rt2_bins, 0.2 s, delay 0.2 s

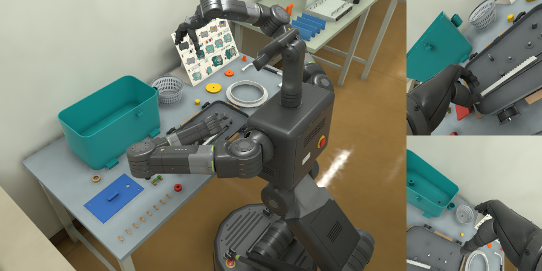R 551 -58 1127, 0 0 -100, 100 0 0, 96, tips 15 -12 123, 21 106 124, 4 106 125, -13 107 122, -28 104 102. L 393 85 777, 1 -1 -100, -100 5 -1, 18, tips 15 -30 125, 24 -63 126, 6 -63 125, -10 -40 66, -21 -39 59. Base. Camera -299 823 1848, 46 -53 -71, -75 -66 0

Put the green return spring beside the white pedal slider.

0 128 128 128 128 128 128 0 128 128 128 128 128 128 128 128 128 128 128 128 128 128 128 128 128 128 128 128 128 103 128 148 127 126 109 126 128 137 104 128 128 128 128 128 128 128 128 128
